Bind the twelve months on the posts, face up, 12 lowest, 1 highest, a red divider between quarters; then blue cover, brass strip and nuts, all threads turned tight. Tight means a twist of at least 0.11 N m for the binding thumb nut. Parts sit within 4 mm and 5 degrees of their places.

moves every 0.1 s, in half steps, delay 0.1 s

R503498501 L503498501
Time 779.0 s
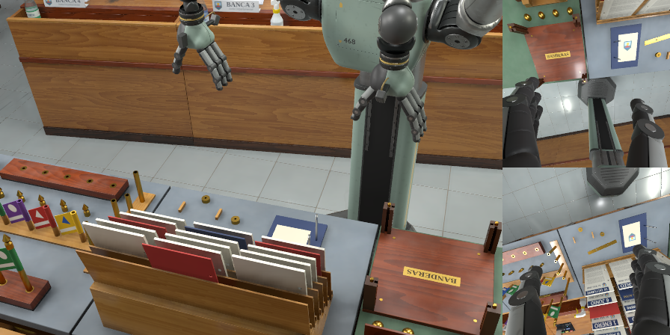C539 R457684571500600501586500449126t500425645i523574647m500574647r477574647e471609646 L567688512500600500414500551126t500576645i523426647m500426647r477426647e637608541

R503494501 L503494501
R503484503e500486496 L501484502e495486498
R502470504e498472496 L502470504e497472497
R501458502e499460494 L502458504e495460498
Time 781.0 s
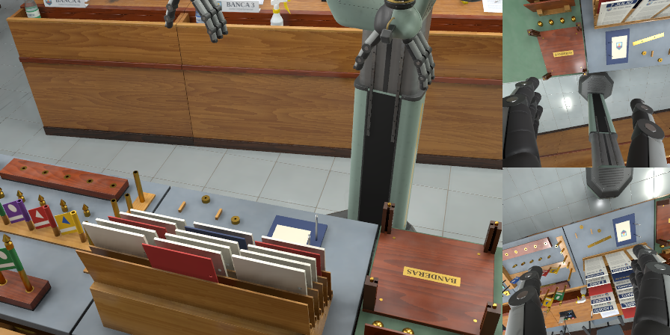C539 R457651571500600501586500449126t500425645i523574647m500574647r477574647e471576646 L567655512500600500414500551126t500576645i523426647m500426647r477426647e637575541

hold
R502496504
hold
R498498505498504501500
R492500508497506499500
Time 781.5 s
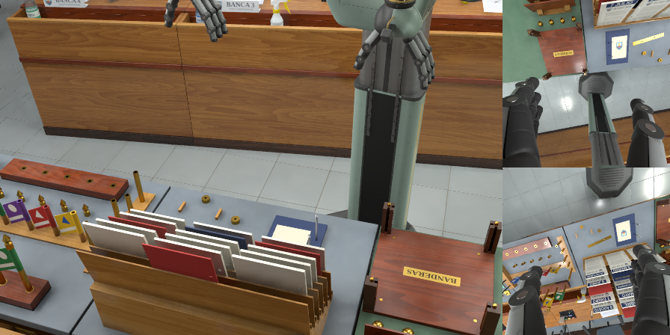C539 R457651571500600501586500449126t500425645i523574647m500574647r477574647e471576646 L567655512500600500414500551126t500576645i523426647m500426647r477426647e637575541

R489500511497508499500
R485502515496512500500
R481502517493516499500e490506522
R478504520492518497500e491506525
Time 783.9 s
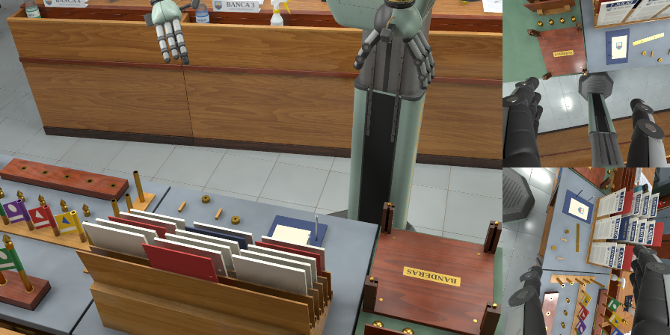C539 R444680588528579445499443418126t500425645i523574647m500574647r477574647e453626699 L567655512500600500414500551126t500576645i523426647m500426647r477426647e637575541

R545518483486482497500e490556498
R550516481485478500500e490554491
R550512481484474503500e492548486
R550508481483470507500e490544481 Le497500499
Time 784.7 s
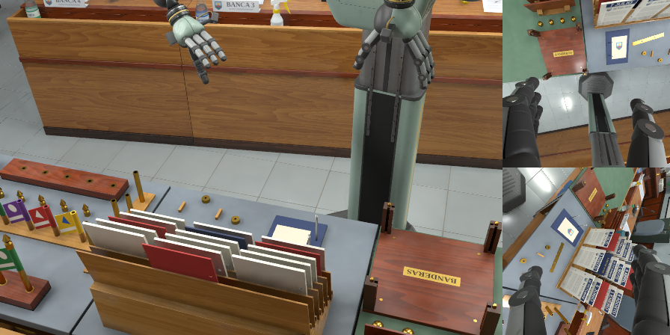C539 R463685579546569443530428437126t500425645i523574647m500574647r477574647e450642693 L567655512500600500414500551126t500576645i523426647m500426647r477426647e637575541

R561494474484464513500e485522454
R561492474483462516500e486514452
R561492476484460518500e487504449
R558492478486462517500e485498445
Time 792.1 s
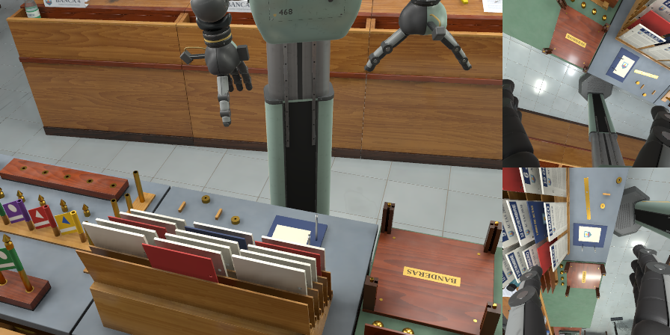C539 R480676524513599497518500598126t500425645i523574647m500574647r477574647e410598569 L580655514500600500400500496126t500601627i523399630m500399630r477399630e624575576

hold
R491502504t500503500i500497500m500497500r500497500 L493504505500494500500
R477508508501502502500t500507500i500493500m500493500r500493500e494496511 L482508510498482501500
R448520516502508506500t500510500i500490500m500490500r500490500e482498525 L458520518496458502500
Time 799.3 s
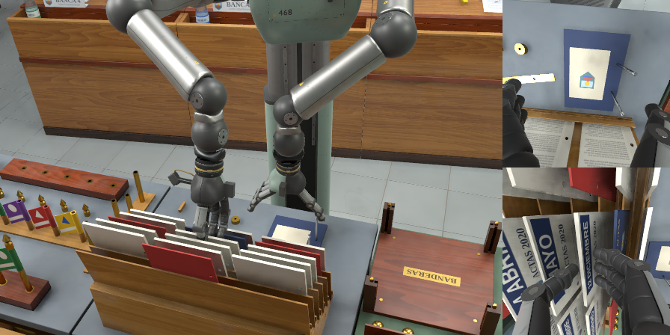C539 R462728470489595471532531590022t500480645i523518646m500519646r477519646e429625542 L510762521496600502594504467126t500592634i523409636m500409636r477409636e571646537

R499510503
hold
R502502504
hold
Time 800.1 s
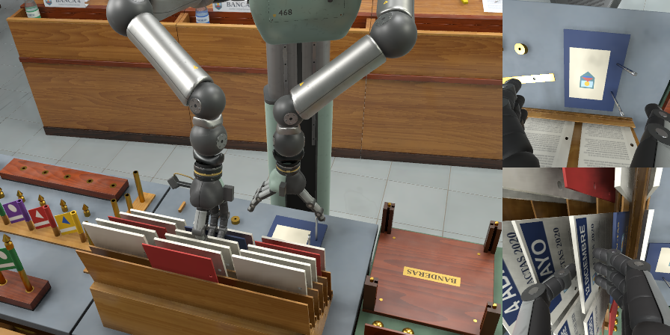C539 R461730470490595472532530590021t500480645i523518646m500518647r477518647e429626542 L510761521495600501594505467126t500592634i523409636m500409636r477409636e572645537

Rt500504500 L501446506481510517500e548456490
Rt500504500i500495500m500495500r500495500e507502495 L499418509472516525500e570436492
Rt500504500i500495500m500495500r500495500 L498396510465520530500
Rt500504500i500495500m500495500r500495500 L496388510462522534500
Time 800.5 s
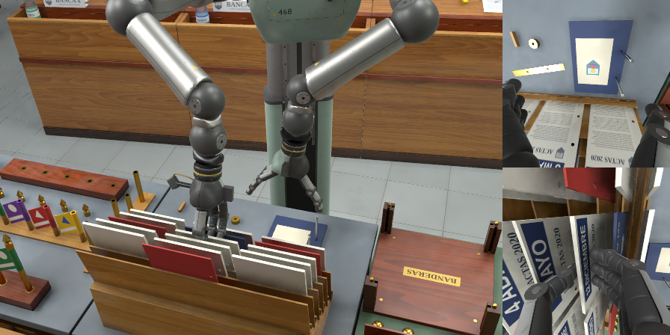C539 R461730470490596472532530590011t500484645i523512647m500513647r477513647e429626542 L509745522478596484589513455126t500592634i523409636m500409636r477409636e586633536

Rt500504500i500495500m500495500r500495500 L496386510461522536500e594446512
Rt500499500i500499500m500495500r500495500 L493386509459524537500e595456518
Rt500503499i500498499m500498499r500499499 L493394509460524534500e596476522
Rt500510496i500495498m500496498r500496498 L493406509461524536500e602506524
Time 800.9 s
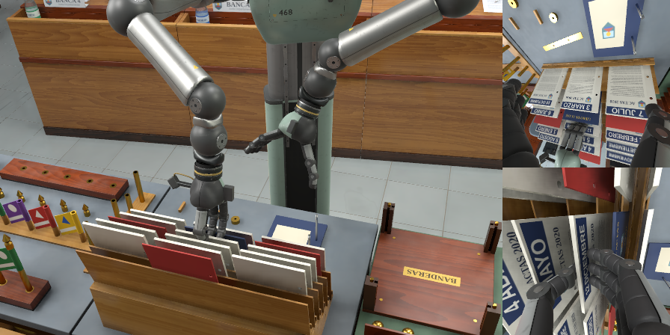C539 R462730470490596472532530590008t500484645i523510647m500510647r477509647e429627542 L507723523454581465577518439126t500592634i523409636m500409636r477409636e601625538

Rt500517492i500492496m500493496r500493496 L492436508460524539500e604544525
Rt500519491i500491496m500491496r500492496 L494468507459524537500
R503490503i500491496r500491496 L493488505461522536500
R503478507500502500500 L493498503461522536500e564632533
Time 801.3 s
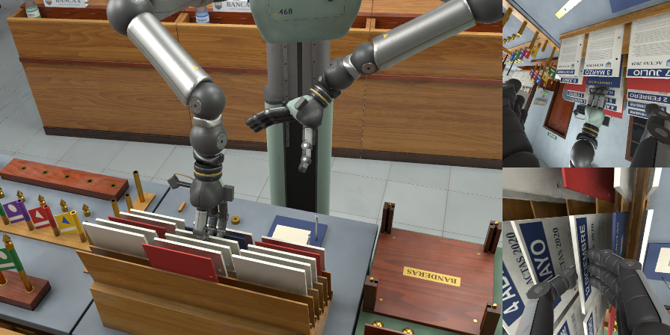C539 R461730470490596473532529590005t500487644i523509646m500509646r477509646e429627542 L504711524429554456560515422126t500592634i523409636m500409636r477409636e622631543

R504448516502502499500 L494504502459522537500e552636541
R506416524506500499500 L494506502459520537500e537634547
R509388531506500499500 L495506504465516530500
R510376535507500497500 L498506505474512522500
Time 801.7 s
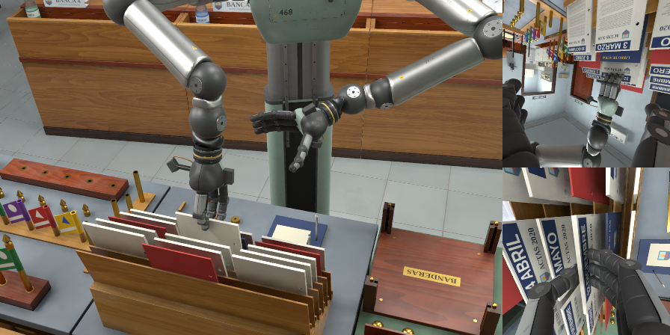C539 R463718473490597476533526591003t500489644i523509646m500509646r477509646e427621544 L503711524413522457545505411126t500592634i523409636m500409636r477409636e633658551

R511370537509500496500t500514493i500491496m500491496e505430522 L497504503484508513500
R511374537510502498500e519416524 L499502503494504507500
R520388546511510495500e526414526
R531406558514518492500e524424527
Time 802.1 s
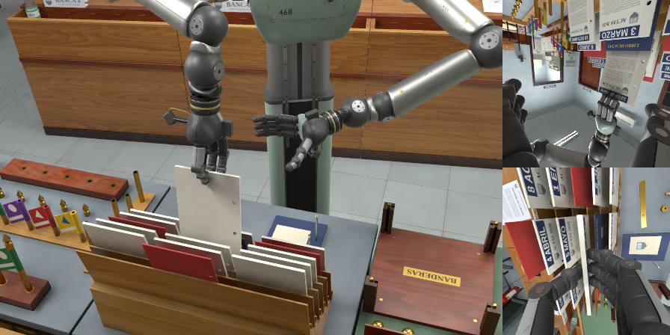C539 R466689482494598483536518591001t500490643i523509646m500509646r477509646e427601552 L502711525409511460541500409126t500592634i523409636m500409636r477409636e633666554

R543442571517532488500t500512495i500490496m500490496r500490496e519450520
R551482583518544486500e509476511
R555508588518550486500e499492507
R556516585517552484500e488506503
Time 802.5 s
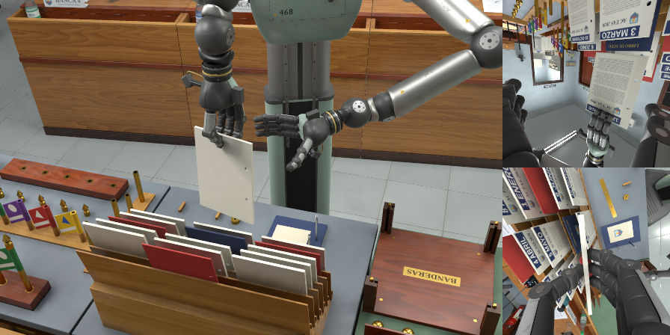C539 R476682496499600494559505581001t500490643i523509646m500509646r477509646e429594556 L502711525409511460540501409126t500592634i523409636m500409636r477409636e633666554

R557520587518552481500e478522499
R557522587518550481500e471532499 L499500503
R546516572513542486500
R534512555511532489500
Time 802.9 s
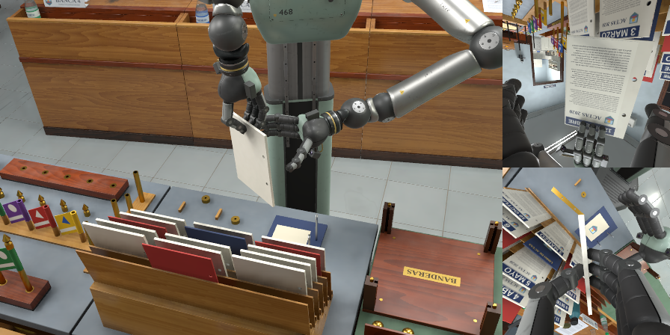C539 R488686514511599505584488553001t500490643i523509646m500509646r477509646e424597557 L502711525409511460540501409126t500592634i523409636m500409636r477409636e633666554

R520504531508518492500
R510502513
R504500505500502500500
Rt500511495m500490495
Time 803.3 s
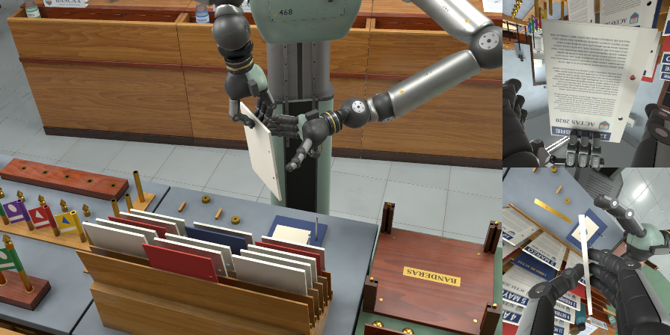C539 R492688519516598507589483543001t500490643i523509646m500509646r477509646e421601557 L502711525409511460540501409126t500592634i523409636m500409636r477409636e633666554

R501496502500500500500
hold
hold
hold
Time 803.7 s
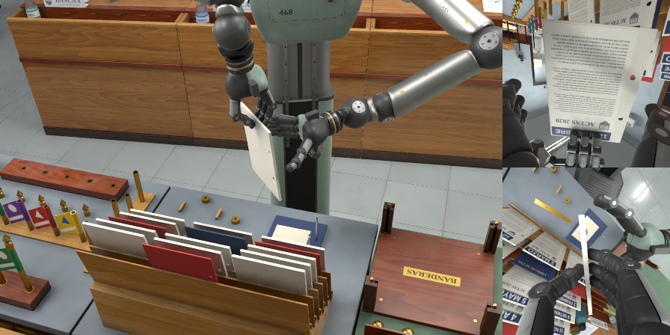C539 R492687519515599507589483542001t500490643i523509646m500509646r477509646e421601557 L502711525409511460540501409126t500592634i523409636m500409636r477409636e633666554

L493498499
L483498492498500501500
L475498487498498501500
L471498482498498501500t500498501i500505503m500505503r500505503
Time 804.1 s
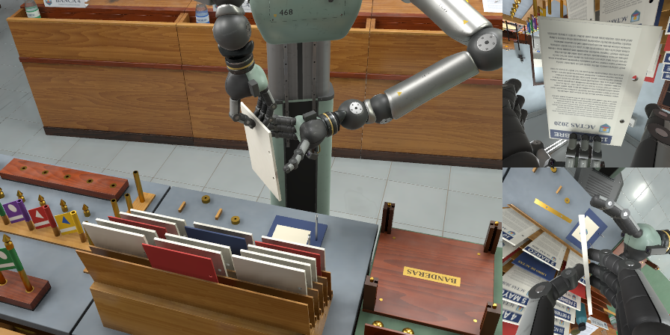C539 R492687519515599507589483543001t500490643i523509646m500509646r477509646e421601557 L499711523409510459541500409126t500592634i523409636m500409636r477409636e630667552

Rt500510496m500489495r500490495 L474498485497498499500t500495504i500508505m500508505r500508505
R500498504 L481500491497498499500t500492506i500511507m500511507r500511507
L490498498t500489508i500506504m500506504r500506504
L498498501t500494504i500505503m500505503r500505503
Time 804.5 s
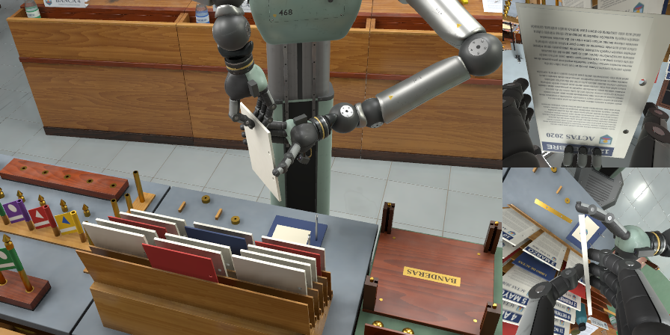C539 R492688519515599507589483543001t500490643i523509646m500509646r477508646e421601557 L494711520410510458542499409126t500588638i523417641m500417641r477417641e626668551

Lt500498501i500501500m500501500r500501500
Lt500493503i500505502m500505502r500504502
Lt500486507i500508504m500508504r500508504
Lt500480508i500511505m500511505r500511505
hold
Lt500480508i500511505m500511505r500511505
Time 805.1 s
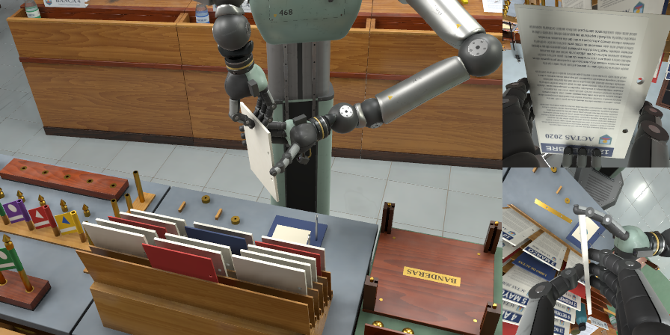C539 R492688519515599507589483542001t500490643i523509646m500508646r477508646e421601557 L494711520410510458542499409126t500583640i523419643m500419643r477419643e626668550

Rt500508497i500492496m500492496r500493497
R503502503t500503499i500497499m500497499r500498499 L502500504i500512505
Rt500499500i500501500m500501500r500501500 L502504504t500481507
R501496502
R499486503t500499500i500501500m500501500r500501500 L501502502502498499500
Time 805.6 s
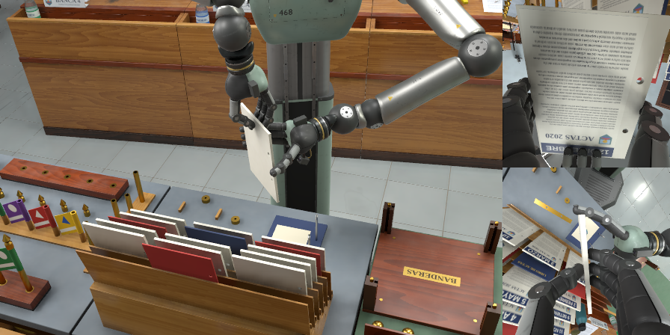C539 R492688520515599507589483543004t500489643i523510647m500510647r477509646e421601557 L495712520410510458542499409126t500583640i523419643m500419643r477419643e626669551

R496464502i500501500m500501500 L505512502509494492500
R496448495498498501500t500498500i500503500m500503500r500503500 L509526505517490484500
R495462474494492502500t500492500i500508500m500508500r500508500 L513540505527486476500
R495490448492486506500t500492501i500508500m500508500e535482485 L518552506537482469500
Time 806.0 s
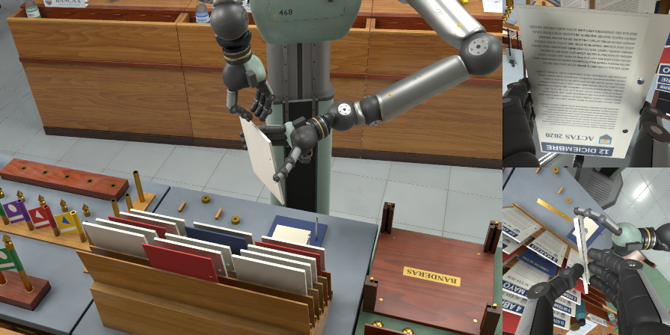C539 R491680518515599506588483544007t500487644i523512647m500511647r477511646e421598558 L496717520413521455547504412126t500583640i523419643m500419643r477420643e626668550

R495514417489480509500t500494501r500506500e552488469 L520558502540480466500
R496524393484474509500t500497501e562498461 L520560500541480463500
R495532381481470510500r500502500e567506458 L520562502541478463500
R494532379479468511500m500501500e566510461 L520562502541478463500
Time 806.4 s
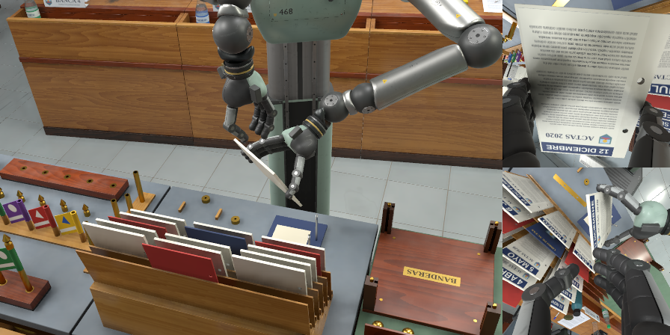C539 R489685495508600498579495562021t500480645i523519647m500518647r477518646e434596551 L501732520433559455564515425126t500583640i523419643m500419643r477420643e621659545

R493530381479468511500t500499500 L519562503541478463500
R493528381477470512500 L520560502541478463500
R492530379477470512500e562544456 L520562502543478462500
R494532379479468511500e559560455 L520562502543478462500
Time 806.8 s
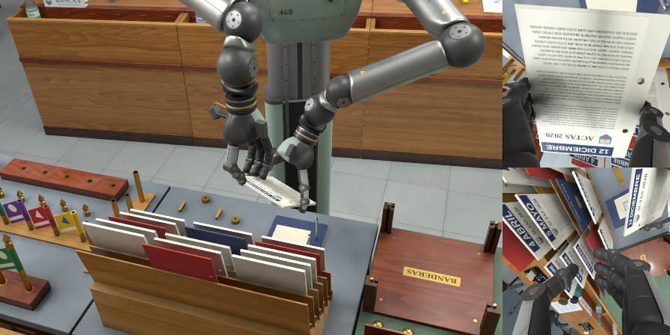C539 R487691471502599486564510576022t500480645i523519647m500519647r477519646e445599545 L505745520455582465577517439126t500583640i523419643m500420643r477420643e610656540

R495534381479468511500e563566458 L520564502541478463500
R494532385478470509500e562572463 L520564500542478465500
R496530404482476508500e561570470 L519560503540480466500
R498530429485482506500e553564477 L517552504534482468500
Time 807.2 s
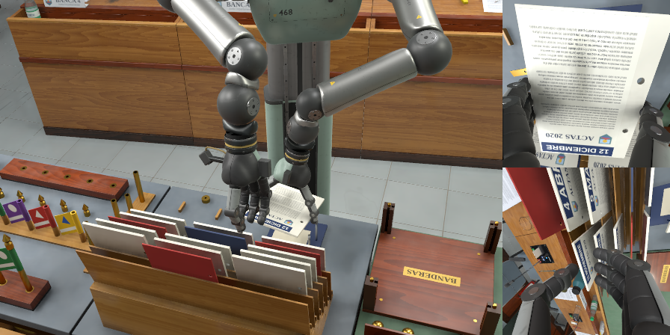C539 R485699443499596471543526586022t500480645i523519647m500519647r477519646e460615535 L510761520486599492591510459126t500583640i523419643m500419643r477420643e586659538

R501540467491488504500e526556485 L512534503524486479500
R503550497e507542491 L508518503514492487500
R504544509e500528496 L503506503
R505534511498500501500e498526496 L502500504
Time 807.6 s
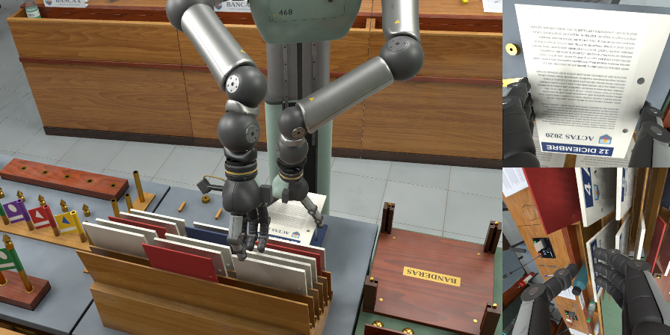C539 R485708438499595468538530587022t500480645i523519647m500519647r477519646e463622533 L512766521497600503594504466126t500583640i523419643m500419643r477420643e577661539

R503518507e501520497 L503498501500500500500
hold
R502500506
hold
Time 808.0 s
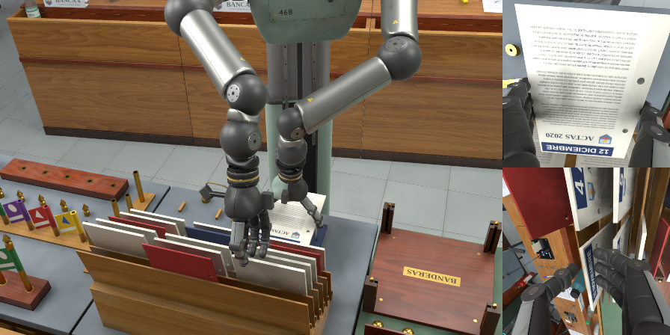C539 R485712439499594467538531587022t500480645i523519647m500519647r477519646e461624533 L512767521497600504594504466126t500583640i523419643m500419643r477420643e576662539

hold
L503496503
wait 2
Lt500482507m500512504r500511504
hold
R501496506
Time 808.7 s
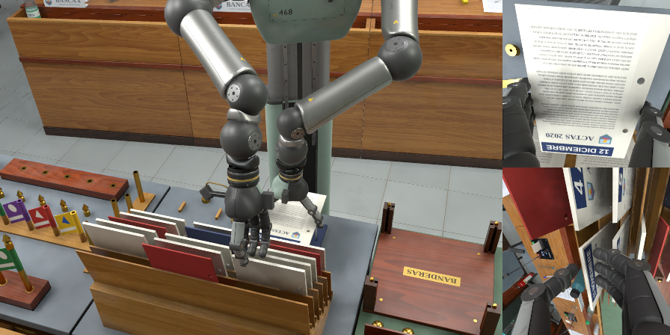C539 R485712439499594467538531587022t500480645i523519647m500519647r477519646e461624533 L512766521497600504594504466126t500583640i523420643m500420643r477420643e576661539

hold
hold
hold
R502500504 L501500502
R502504504 L503502501
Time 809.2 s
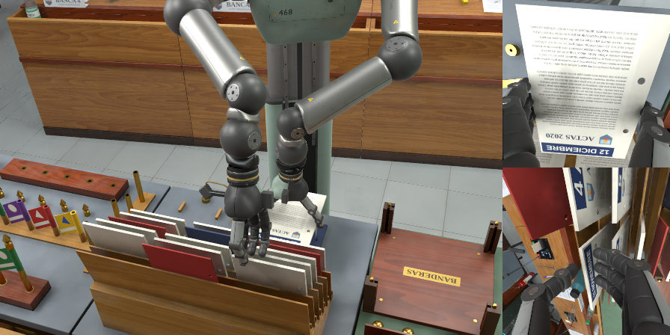C539 R485711439499594467538531587022t500480645i523519647m500519647r477519646e461624533 L512766521497600504594504466126t500583640i523420643m500420643r477420643e576661539

R502506504 L503506501497500499500
R502508504 L503508501
R502508504 L502508504
R502508504 L502508504
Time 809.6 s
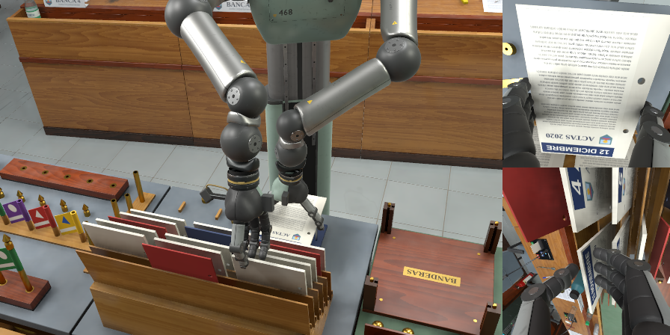C539 R485714439499594467538531587022t500480645i523519647m500519647r477519646e461626532 L512769520498600503594503467126t500583640i523420643m500420643r477420643e575663540

R502508504 L502508504
R502508504 L502506504
R501508502 L501502502
hold
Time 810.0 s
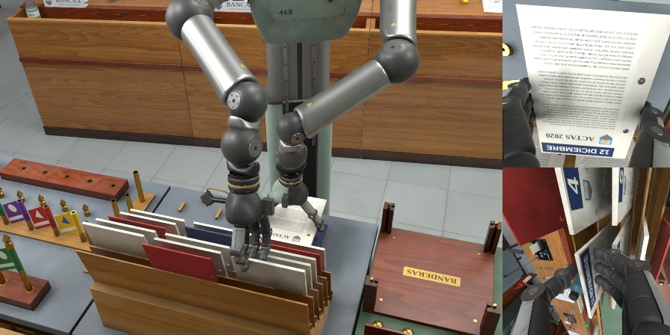C539 R485715439499594467538531587022t500480645i523519647m500519647r477519646e462627532 L512770521498600503594503466126t500584640i523420643m500421643r477420643e575664540

hold
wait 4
L502498506
L502500506500498500500
L502504504t500481508i500510504
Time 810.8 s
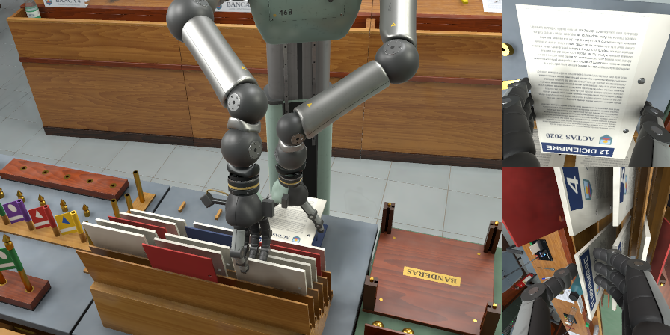C539 R485716439499594467538531587022t500480645i523519647m500519647r477519646e462627532 L512770521497600503594503466126t500584640i523420643m500421643r477420643e575664540

hold
L502500504
hold
hold
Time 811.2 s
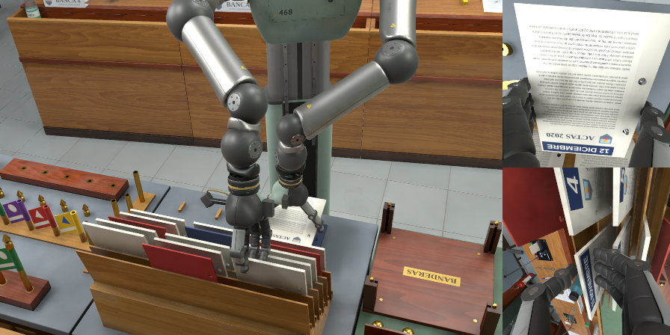C539 R485716439499594467538531587022t500480645i523519647m500519647r477519646e462627532 L512771521498600503594503467126t500584640i523420643m500421643r477421643e575664540

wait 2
L503498503498500501500
L503498503497502503500
L503500501497502503500
L503500501
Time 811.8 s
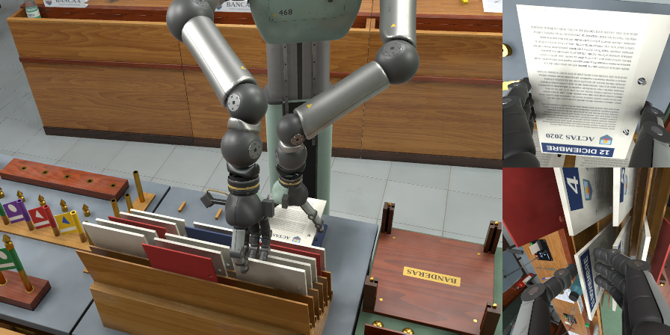C539 R485716439499594467538531587022t500480645i523519647m500519647r477519646e462627532 L512771521497600502594503466126t500584640i523420643m500421643r477421643e575664540

hold
hold
Ri500499500m500499500 L502512504
R501500506t500504500i500496500m500496500r500497500 L502532504t500475509i500512504m500513505r500512504
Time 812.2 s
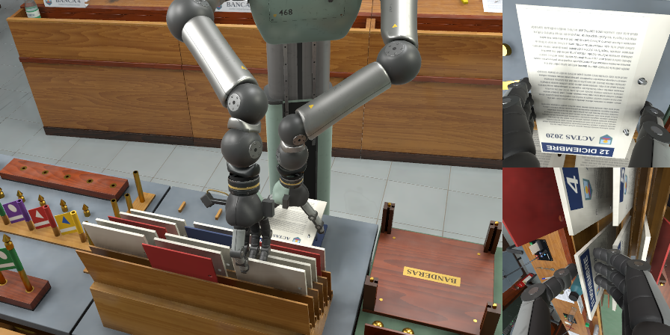C539 R485716439499594467538531587022t500480645i523519647m500519647r477519646e462627532 L512772521497600501594504466126t500584640i523420643m500421643r477421643e576664540

Ri500495500m500495500r500496500 L501558502502500499500t500474510i500513505m500514506r500513505
R501502506t500504500i500495500m500495500r500496500 L501572502
Rt500504500i500495500m500495500r500496500 L499564503
Rt500504500i500495500m500495500r500496500 L501544502500500500500t500481508i500510504m500511504r500510504
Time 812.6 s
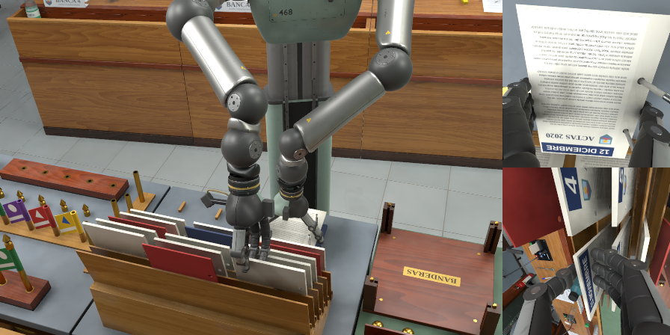C539 R485717439499594467538531587014t500483645i523514647m500514647r477516646e461627532 L512785521497600503594503466126t500583640i523420643m500420643r477420643e570673544

Rt500504500i500495500m500495500r500496500 L502526504t500494503i500503502m500504502r500503502
Rt500504500i500495500m500495500r500496500 L502512504t500501500i500500499m500500499r500500499
Rt500499500i500500499m500499499r500496500 L502504504t500500499i500500499m500499499r500500499
Ri500500499m500500499r500496500 Lt500500499i500499499r500499499
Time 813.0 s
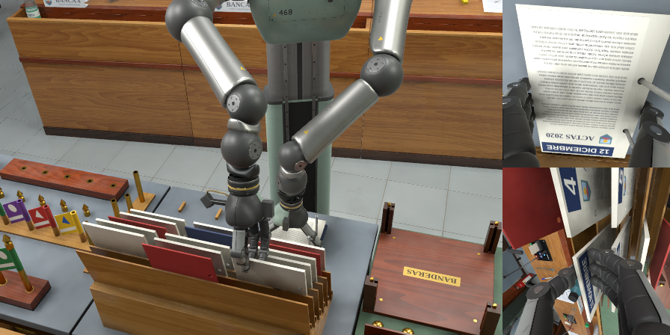C539 R485717439499594467538531587008t500485645i523511647m500511647r477512646e461627532 L512791521497600503594503466126t500585639i523419643m500420643r477420643e568676546

Rr500495500 L503496501t500500499m500499499
Rt500507498i500496499m500496499r500499499 L501492502498500501500t500503498i500496498m500497498r500496498
R501490508t500517493i500491497m500491497r500494497 L502472504491504508500t500507495i500493495m500492494r500493495e533480481
R503480512t500525488i500487495m500487495r500490495 L500448504483510516500i500492494m500491494r500491494e571468474
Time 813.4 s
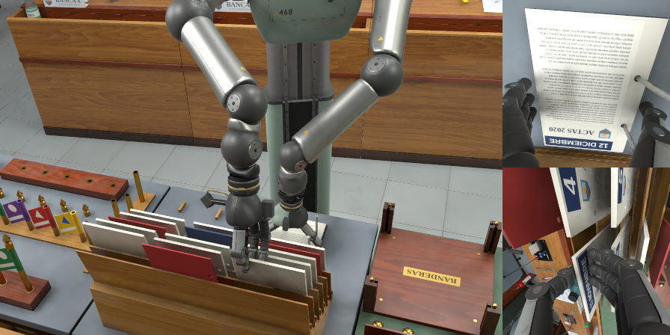C539 R485717439499594467538531587009t500484645i523510646m500510646r477509647e462627532 L512790521497600502594503466126t500586638i523418642m500418642r477418642e569676546

R508452518t500524487i500487494m500486494r500487494 L499422507475516524500i500493495e605472477
R512422528502500499500i500487494 L498404510467518529500e617474485
R514396538t500522488 L498392510462520534500e618462491
R514382544502500499500 L494386511461522536500t500501500e610456499
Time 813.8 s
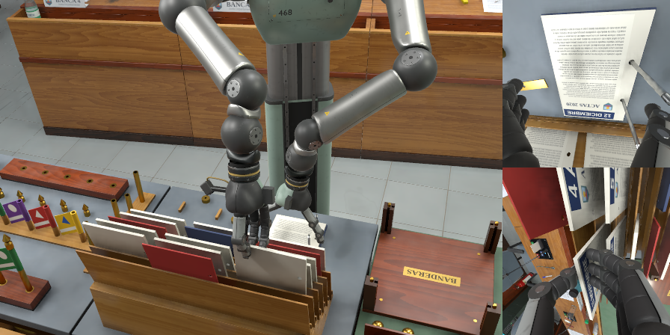C539 R486708442499595468538530588003t500489644i523508646m500509646r477509646e458621534 L511775521481597486589511455126t500592634i523410636m500410636r477410636e590669541

R513378547504500498500i500488495m500486494r500487494 L491386510461522536500
R513376545506502498500 L491386510461522536500
R514386553507504497500t500519491i500487495r500486494 L492388508461522536500
R513400566507508497500e497434534 L492386508459524537500e591482531
